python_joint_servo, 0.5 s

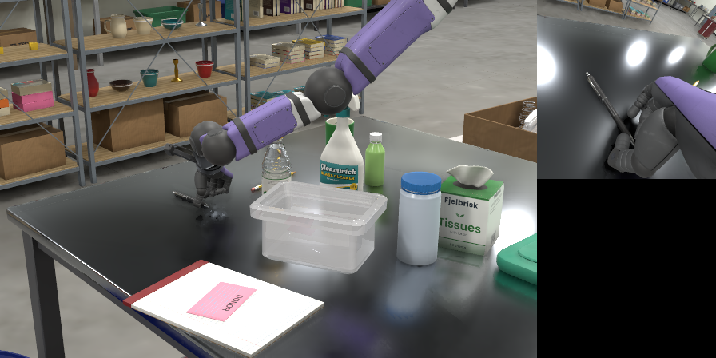R joints -62 41 34 81 -52 46, 424 357 8, 18 13 -98, 57 -82 0, 11, tips 17 27 103, 17 68 105, 6 36 87, -9 31 79, -18 32 71. Torso joints 556. Base. Camera -1007 1379 705, 71 -61 -34, -66 -76 -1
arm.servo_j([-1.078, 0.708, 0.591, 1.406, -0.899, 0.799])
arm.gripper.move(0.011)
arm.move_thumb(0.017, 0.027, 0.103)
arm.move_index(0.017, 0.068, 0.105)
arm.move_middle(0.006, 0.036, 0.087)
arm.move_ring(-0.009, 0.031, 0.079)
arm.move_little(-0.018, 0.032, 0.071)
torso.move(0.556)
base.move(0.000, 0.000, 0.000)

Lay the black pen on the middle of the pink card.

arm.servo_j([-1.075, 0.725, 0.508, 1.342, -0.898, 0.870])
arm.gripper.move(0.009)
arm.move_thumb(0.017, 0.029, 0.104)
arm.move_index(0.017, 0.067, 0.105)
arm.move_middle(0.006, 0.037, 0.086)
arm.move_ring(-0.009, 0.031, 0.078)
